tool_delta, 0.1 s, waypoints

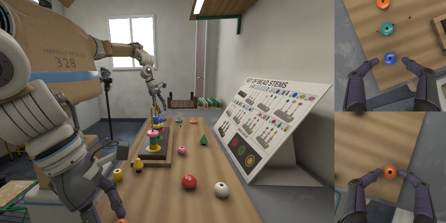R -93 264 216, 38 92 8, 20 0 -98, 39, tips 0 -28 146, 0 28 147. L -35 220 894, 36 92 -15, -40 0 -92, 53, tips 0 35 146, 0 -35 147. Base. Camera 300, -1 25 97, 100 2 0

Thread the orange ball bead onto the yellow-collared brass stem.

R498500505500500500492t500505500i500495500 L500500500500501501499t500500500i500500500 B500500500
